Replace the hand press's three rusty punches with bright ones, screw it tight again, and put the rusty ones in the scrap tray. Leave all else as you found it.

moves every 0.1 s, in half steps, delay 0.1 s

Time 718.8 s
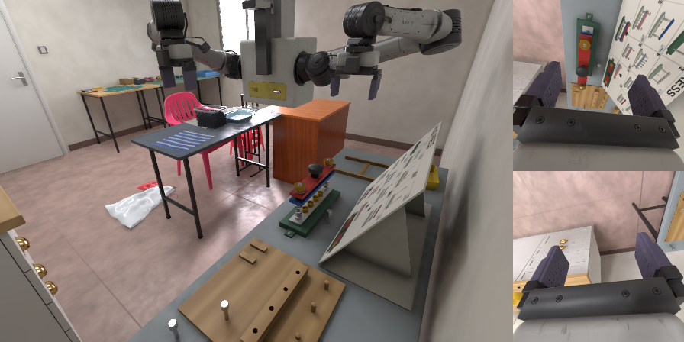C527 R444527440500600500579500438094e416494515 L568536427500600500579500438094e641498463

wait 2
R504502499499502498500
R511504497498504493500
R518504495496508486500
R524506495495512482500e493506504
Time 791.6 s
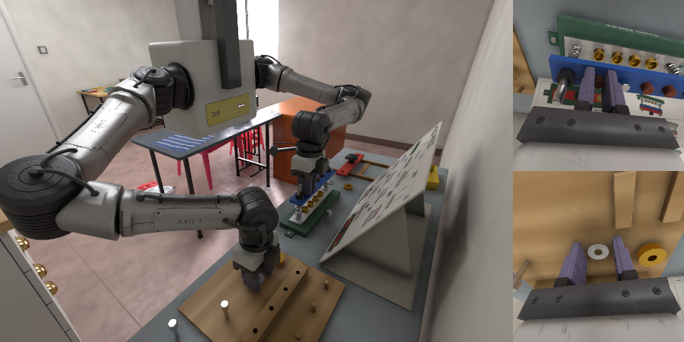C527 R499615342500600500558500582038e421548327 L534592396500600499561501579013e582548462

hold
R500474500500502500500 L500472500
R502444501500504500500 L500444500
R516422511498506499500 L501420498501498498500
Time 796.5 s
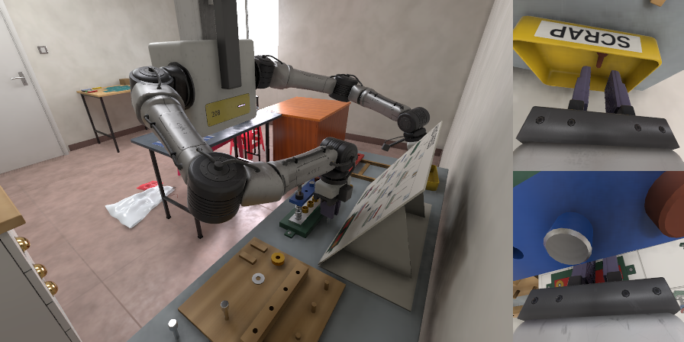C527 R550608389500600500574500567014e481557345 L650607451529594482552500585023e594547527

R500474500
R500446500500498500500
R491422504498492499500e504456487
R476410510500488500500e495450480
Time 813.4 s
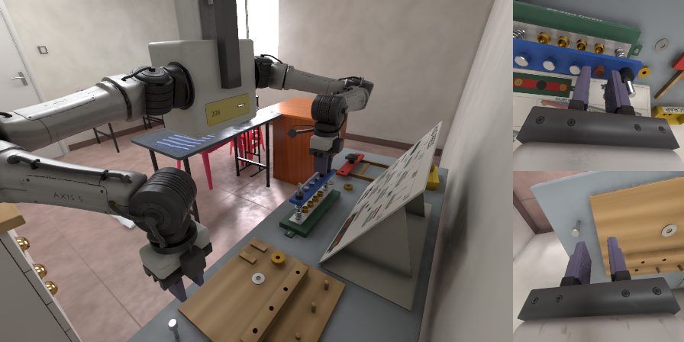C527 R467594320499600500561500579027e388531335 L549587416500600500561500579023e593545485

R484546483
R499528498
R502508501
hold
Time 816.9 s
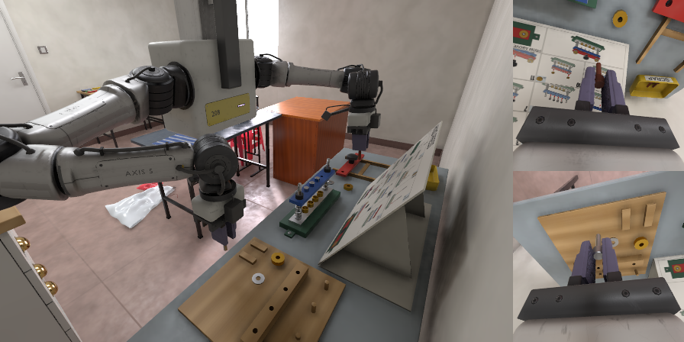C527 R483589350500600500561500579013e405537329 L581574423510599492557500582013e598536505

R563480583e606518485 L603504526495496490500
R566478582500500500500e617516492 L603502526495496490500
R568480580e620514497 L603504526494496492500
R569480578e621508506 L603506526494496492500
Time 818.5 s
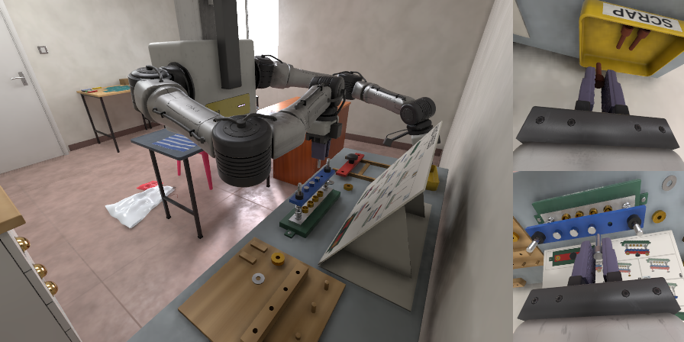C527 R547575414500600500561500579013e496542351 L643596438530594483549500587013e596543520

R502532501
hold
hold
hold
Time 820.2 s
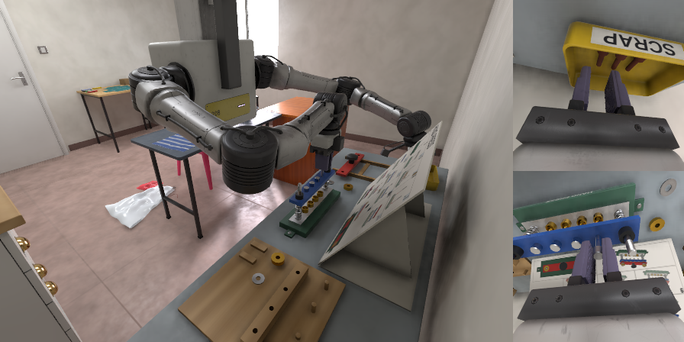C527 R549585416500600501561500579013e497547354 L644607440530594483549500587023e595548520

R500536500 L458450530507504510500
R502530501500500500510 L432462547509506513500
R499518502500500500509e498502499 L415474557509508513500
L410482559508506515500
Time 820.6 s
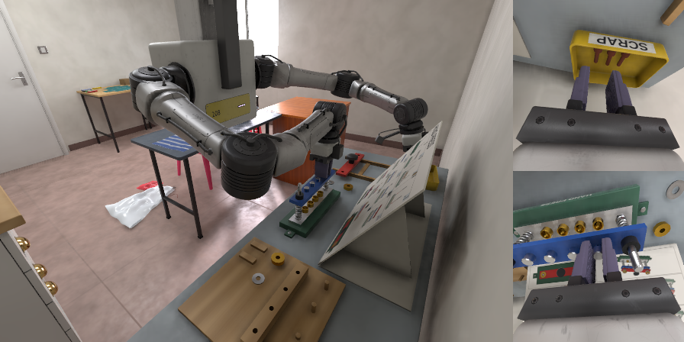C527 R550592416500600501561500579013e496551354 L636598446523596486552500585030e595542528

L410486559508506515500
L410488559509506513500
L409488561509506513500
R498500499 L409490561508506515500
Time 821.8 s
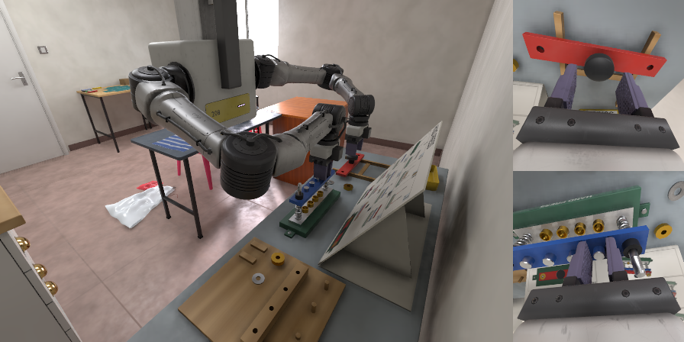C527 R549593416500600501561500579022e496551354 L595599474500600500562500578056e586538554

R500496500 L500504500
R500474500 L500522500
R497450497500500500516 L499540502
R471446483 L499540502
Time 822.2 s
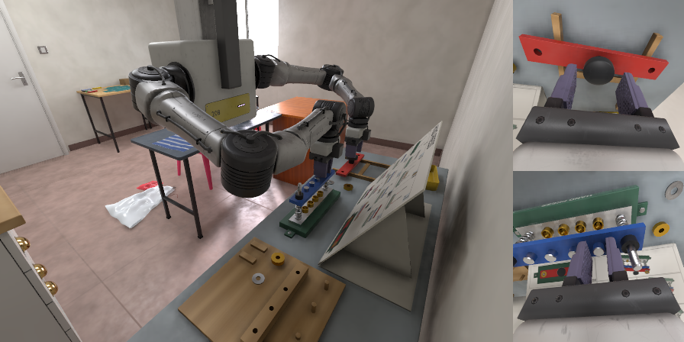C527 R549589416500600501561500579022e496550354 L595602474500600500562500578056e586539554

R440458470500498500500 L499532502500500500460
R418486460 L498516499500500500460
R408512457 L498506499500500500460
R407524454499500502500 L500500500
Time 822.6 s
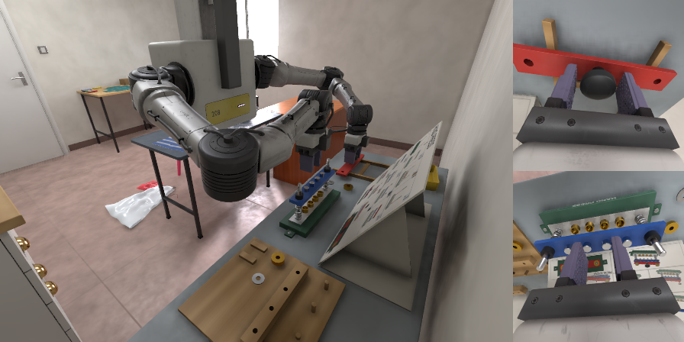C527 R536582409500600501560499580038e488546346 L595608474500600500562500578056e586541553

R410528451 L500500500500500500460
R414528444e404504451 L500500500500500500460
R421528435500498500500 L500500500500500500490
R430526426 L500500500500500500490
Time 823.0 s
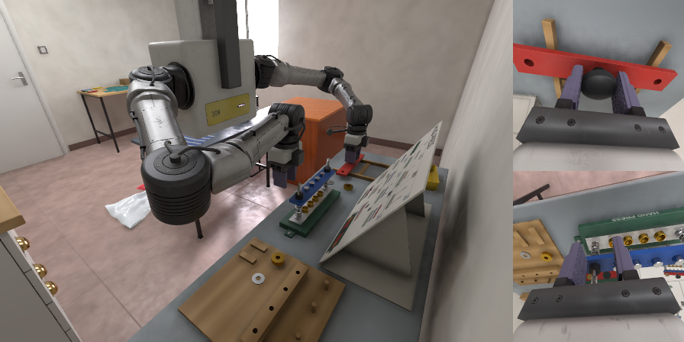C527 R517588398500600500560500580038e469549335 L595608474500600500562500578042e586541553

R440528420 L500500500500500500490
R452528413
R463526406
R475524401498498501500
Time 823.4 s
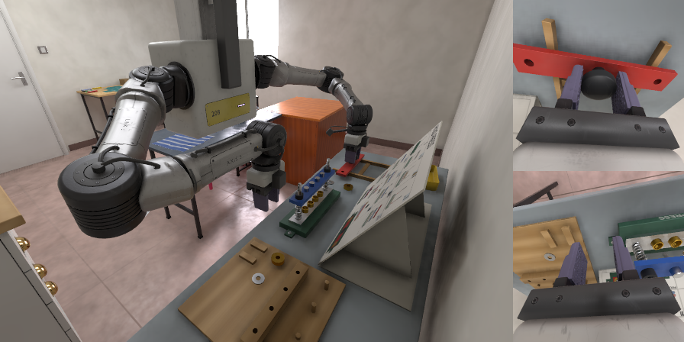C527 R504594380500600501559499580038e444548328 L595608474500600500562500578042e586541553

R484524397
R488524399
R490526399e451482498
R492536406
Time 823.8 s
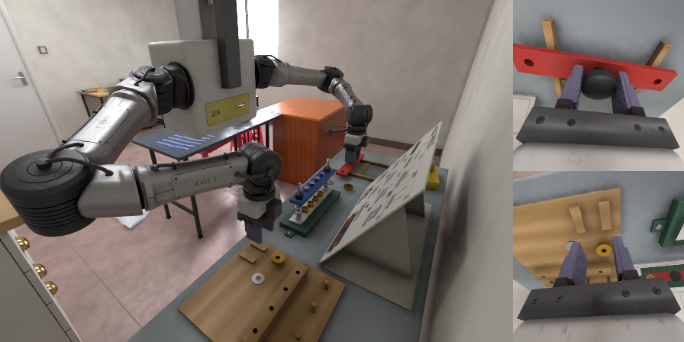C527 R500600358500600500559501581038e427545326 L595608474500600500562500578042e586541553

R493544417
R494550448
R498548479500498500500
R500530494
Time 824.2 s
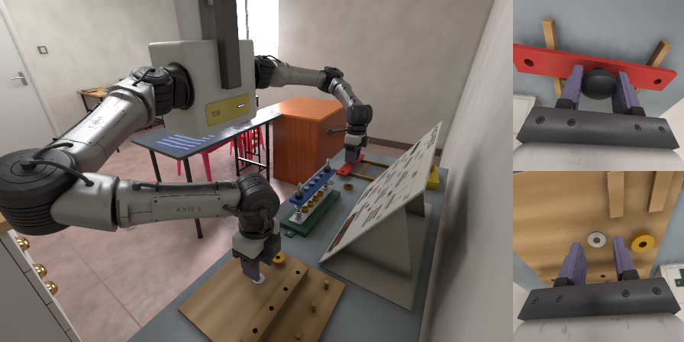C527 R499609343499600500559501581038e421545327 L595608474500600500562500578042e586541553

hold
hold
hold
hold
L500472500
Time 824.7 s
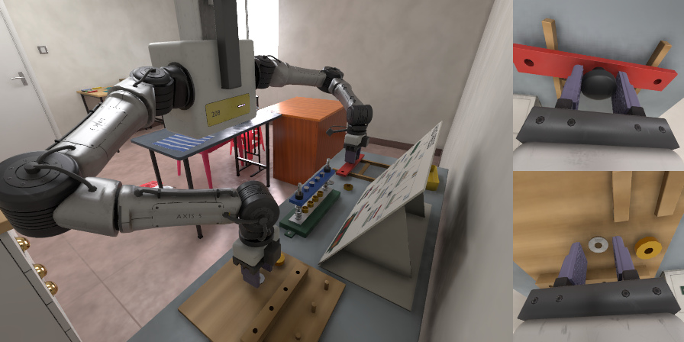C527 R499612342499600500558501582038e421546327 L595608474500600500562500578042e586541553

L500442500
L499416498
L496404491
L484402477
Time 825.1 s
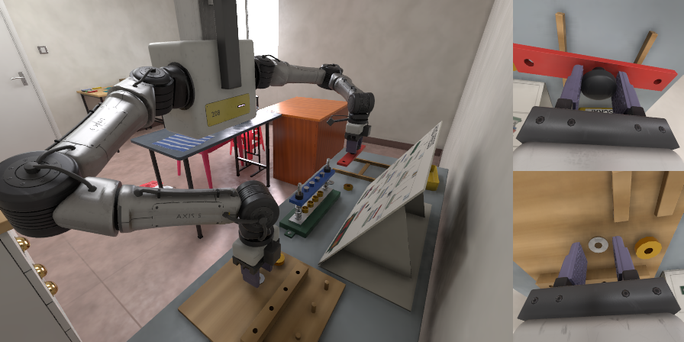C527 R499612342500600500558501582038e421546327 L594595474500600500562500578042e586538555

L470410460e520474468
R500500500 L455428439
L446446426500498500500
L438466418
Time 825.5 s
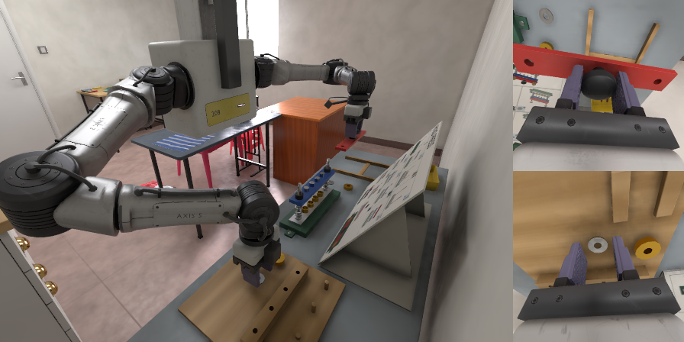C527 R499612343499600500558501582038e421546327 L587577464500600500562500579042e590533548

L437476415
L435480415
L435480415e520496393
L435482415e513490389
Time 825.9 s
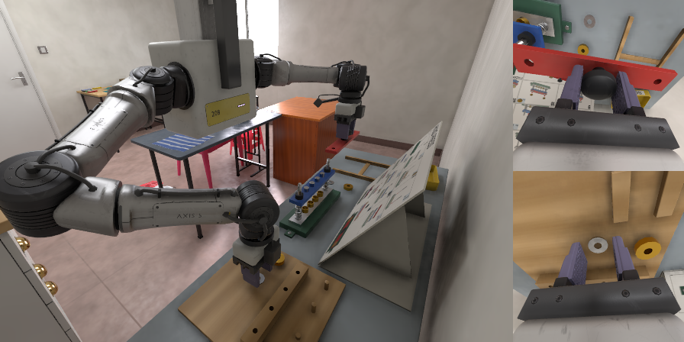C527 R499612342499600500558501582038e421546327 L573572446500600500561500579042e597534527

L435482415
L435480415
L437480417
L437480415
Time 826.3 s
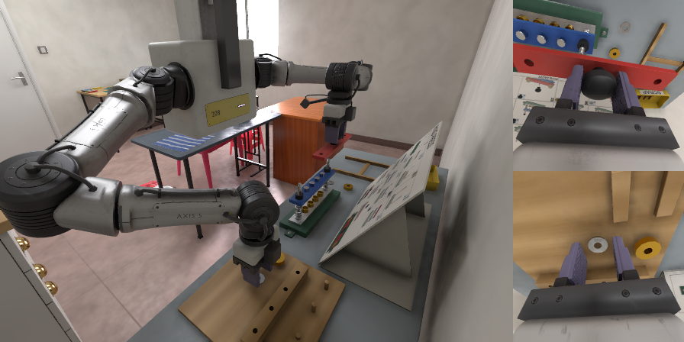C527 R499612342499600500558501582038e421546327 L558568427500600500561500579042e598533502

L437484415
L437500417
L443518425
L465536455
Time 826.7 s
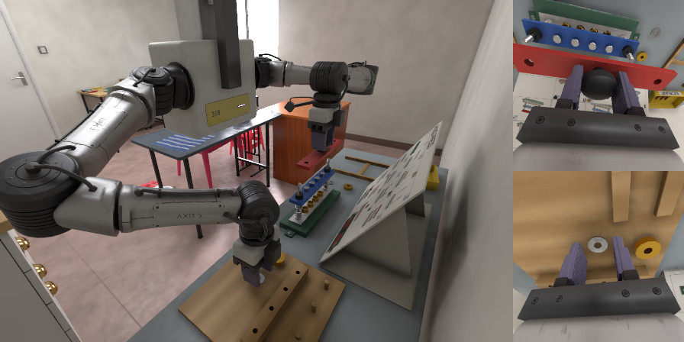C527 R499612342499600500558501582038e421546327 L544567409500600500561500579042e592532478

L487544486
L501530502
hold
hold
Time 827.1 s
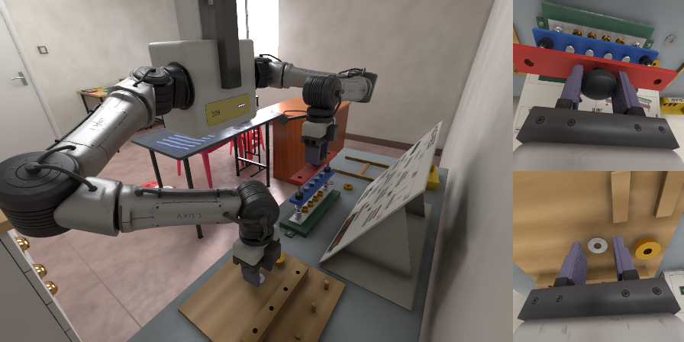C527 R499612343499600500558501582038e421546327 L541574406500600500561500579042e589536471

hold
hold
hold
L502500501501498498500
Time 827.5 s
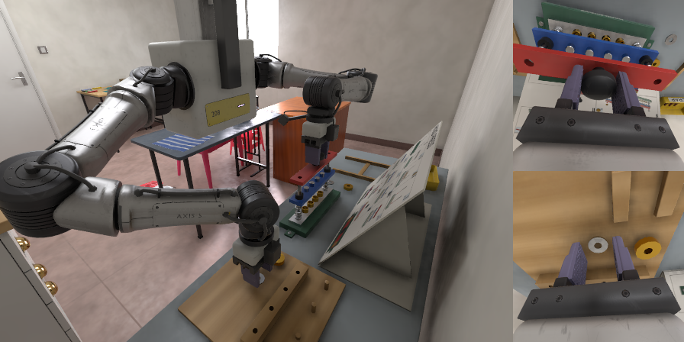C527 R499612342499600500558501582038e421546327 L541574406500600500561500579042e589536471

L500504500499498498500
L500508500497500497500
L500508500
L500508500499500498500
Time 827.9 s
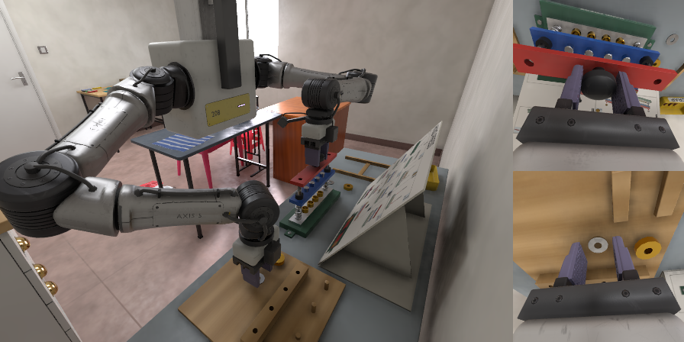C527 R499612342499600500558501582038e421546327 L541575406502600498561500579042e589537472

L501510498
L501510498
L500508500
L500508500
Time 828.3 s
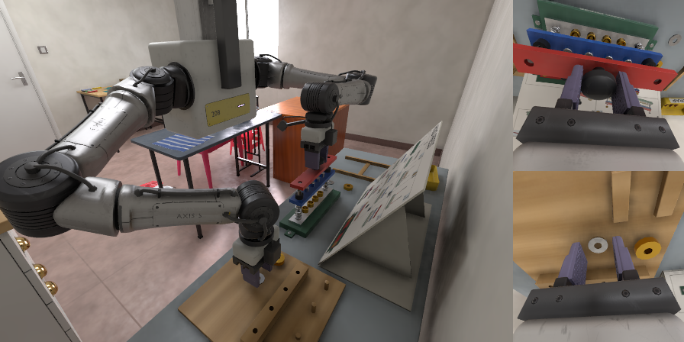C527 R499612342499600500558501582038e421546327 L541577406502600498561500579042e589538472

L500510500
L500510500
L502508501
L502508501
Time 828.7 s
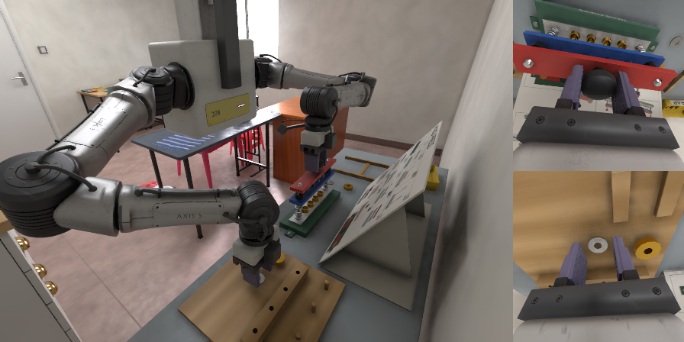C527 R499612342499600500558501582038e421546327 L541580406502600498561500579042e589539472

L500508500
L500508500
L501508498e500500500
L500512500e499500498
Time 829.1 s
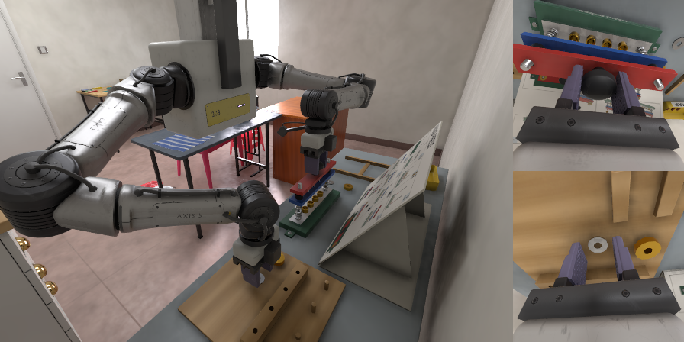C527 R499612342500600500558501582038e421546327 L541582406502600497561501579042e589541472

L500514500e499502498
L499514502e497504495
L498498499500500500500
L498496499502500499500
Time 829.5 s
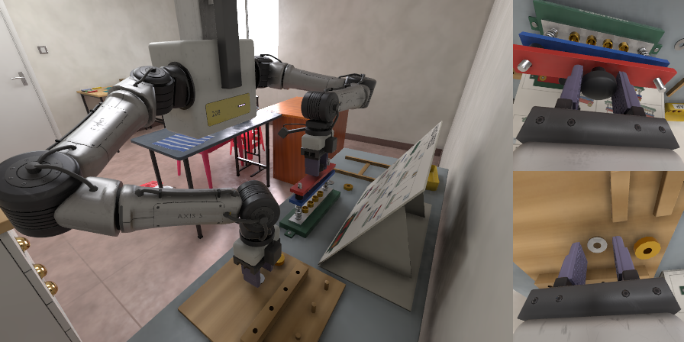C527 R499612342499600500558501582038e421546327 L542583406502600497561502579042e589541473

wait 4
L498500499500500500514
hold
hold
L500498500
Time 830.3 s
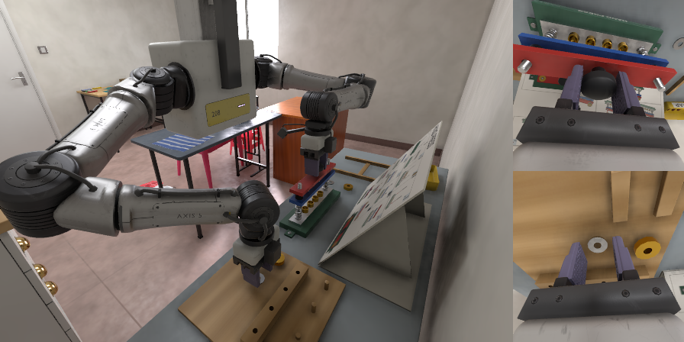C527 R499612342500600500558501582038e421546327 L542583406503600498561500579042e589541472

hold
hold
hold
hold
R500508500 L500476500502510501500
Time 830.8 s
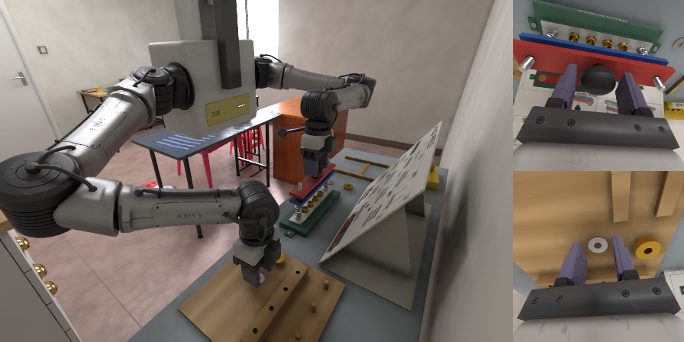C527 R499612342500600500558501582038e421546327 L542582406502600497561501579056e589540472

R501516498 L501450502502522501482
R501518498 L511440518500528500500
R500514500500500500462 L523446536500532500500
L532476555502534501500
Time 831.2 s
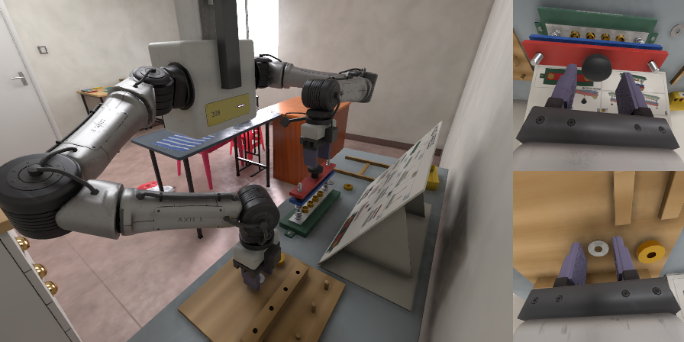C527 R499614342499600500558501582038e422547327 L542574407502600498571500570056e590535473

L539506567502536501500
L542522570502536501500
L542524570502534501500
L542524570502534501500
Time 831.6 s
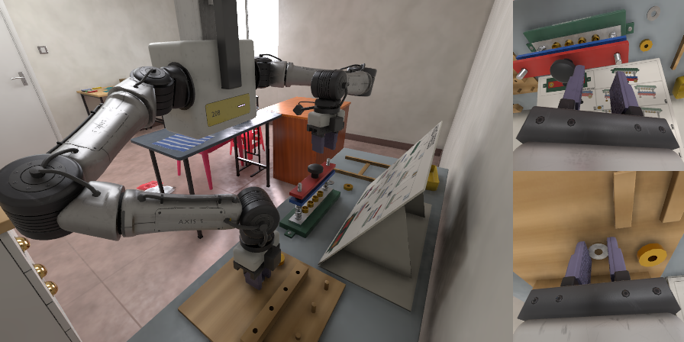C527 R499615342499600500558501582025e422548327 L551572420501600498587500549038e595535489

L542526570500534500500e509500590
L541534568501534498500e504502587
L538544563502534499500
L533556553502536501500
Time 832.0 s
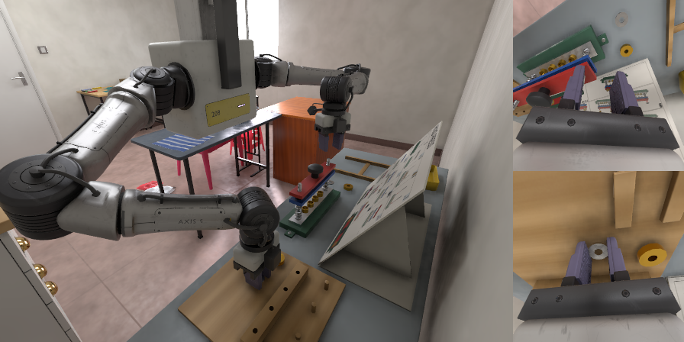C527 R499615342499600500558500582025e422548327 L560579436501600498597500525038e598536508

L525566543502536501500
L518576530502534501500
L511582518500534500500
L506584508501534498500
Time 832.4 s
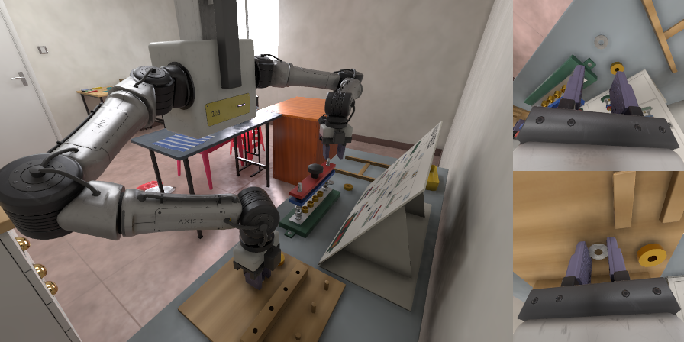C527 R499615342499600500558501582025e422548327 L566593445500600500600500499038e596542521

L501582502501534498500
L498568499500528500500
L500550500500520500500
L500528500500512500500
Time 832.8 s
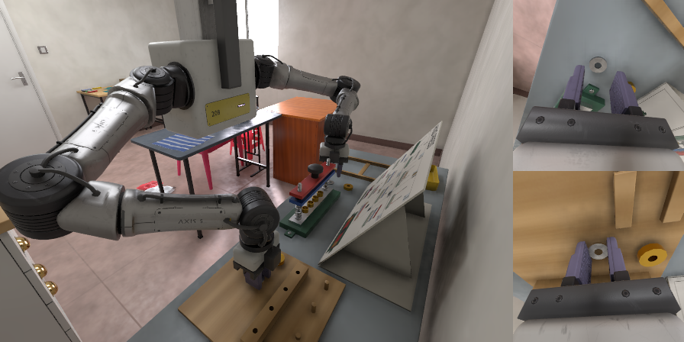C527 R499615342499600500558501582025e422548327 L566610446500600500597500475038e595549522

hold
hold
hold
hold
L500508500
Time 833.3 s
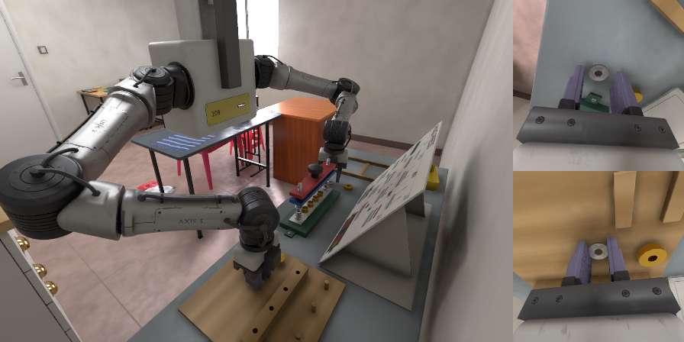C527 R499615342499600500558501582025e422548327 L566614446500600500595500469038e594551521

L499516502
L499518502
L500514500
hold
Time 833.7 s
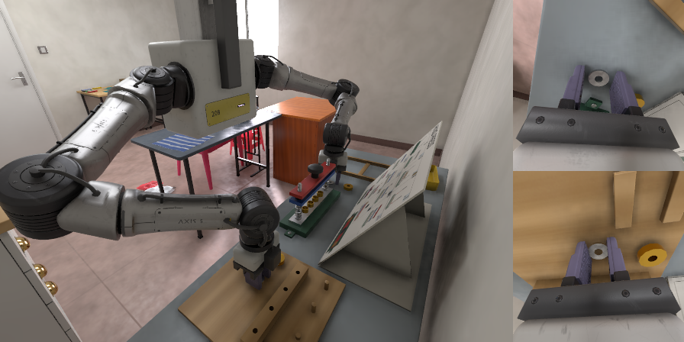C527 R499615342499600500558501582025e422548327 L566617447500600500595500470038e594552521

hold
L500500500500500500462
hold
hold
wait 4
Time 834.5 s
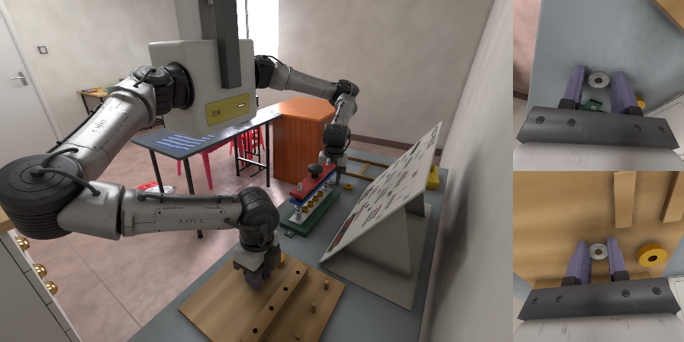C527 R499615342499600500558501582025e422548327 L566617446500600500595500470033e594553521

hold
hold
hold
R500474500500490500500 L500476500500488500500e504484499
R501448502500478500500 L500452500500474500500
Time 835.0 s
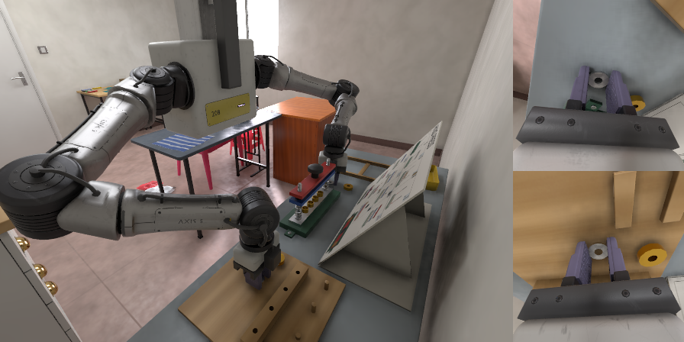C527 R499615342499600500558501582025e422548327 L566617446500600500595500470027e594553521

R514434517501468498500 L502440499500468500500
R525434536500466500500 L500438500500466500500
R533442551500464500500 L501434498500466500500
R537450559500464500500 L499434496500466500500
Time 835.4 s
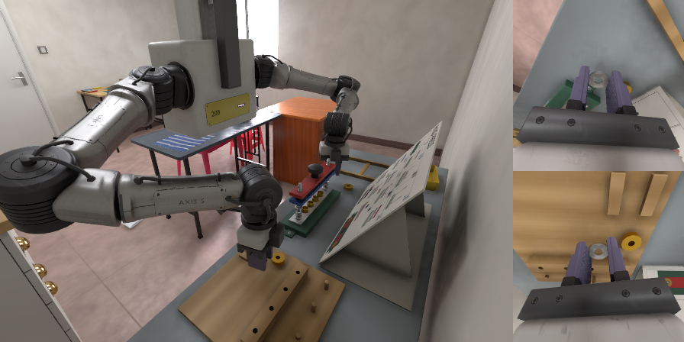C527 R502601348500600499537501593025e426543326 L566603446500600500600500495027e595546522

R537454561500464500500 L495434488500464500500
R537454561502464501500e561488499 L490438483502464501500
R537456559502464501500e563482499 L488442476502466501500
R539456559500464500500 L486444469500466500500
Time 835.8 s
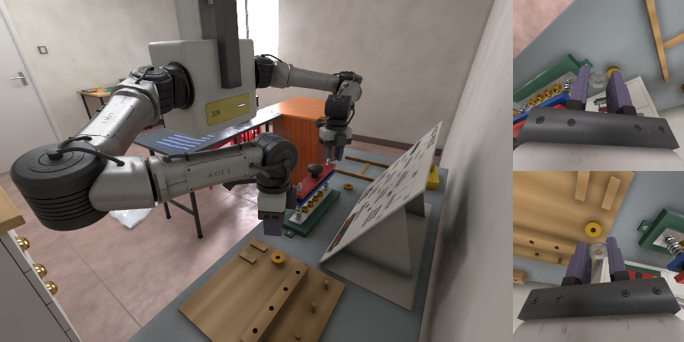C527 R509592359500600500513500599025e435542326 L565591444500600500598500518027e596543519

R539454561500464500500 L484450462500466500500
R539454561500464500500 L481456457500466500500e504478443
R537456561500464500500 L478460452500464500500
R539458561500464500500 L477464452500464500500
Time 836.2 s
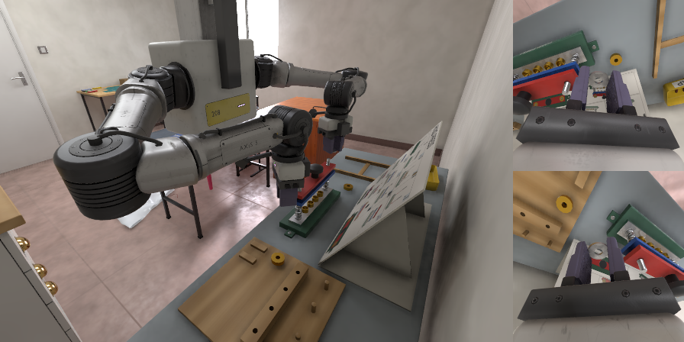C527 R518582372500600500486500599025e450538327 L561580436500600501590499543027e597538509

R539470561502466501500 L477478450498466499500
R537486559502466501500 L478496452498466499500
R524514538500470500500 L486520469500470500500
R510534517501478498500 L491534487500476500500
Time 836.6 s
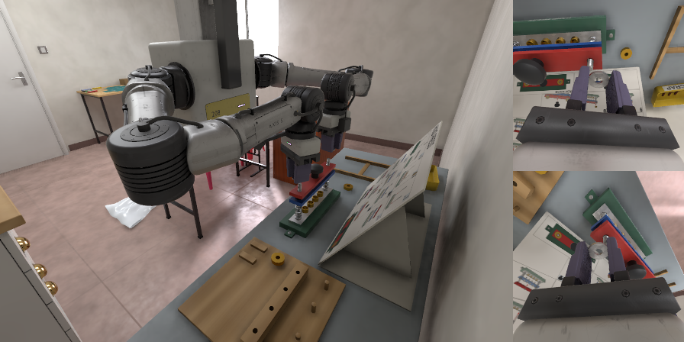C527 R526575385500600500460500592025e466536331 L557575426501600500576499565027e597537496

R500528506501488498500 L496526499499486502500
R499512502500496500500 L498510499
hold
hold
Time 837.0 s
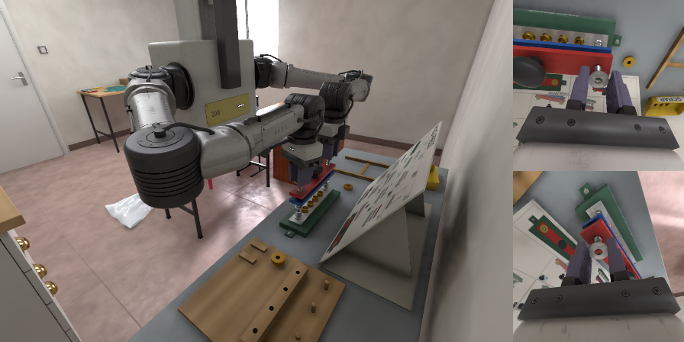C527 R527580388500600500450500587025e468539332 L555580424500600500568500574027e596540495

hold
R498504499 L499504502
R499508498 L501510502
R501510498 L500512500
